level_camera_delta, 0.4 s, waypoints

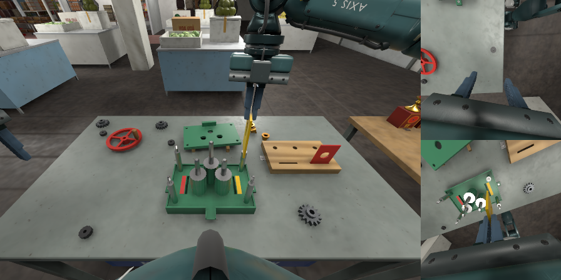R 92 198 317, -3 99 -15, 99 0 -16, 4. L -381 231 187, -1 100 -1, -27 -1 -96, 60. Base. Head 0 41. Camera 1307, 0 66 75, 100 0 0

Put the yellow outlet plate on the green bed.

R492628496500482500496 L501500500 B500500500 E501500
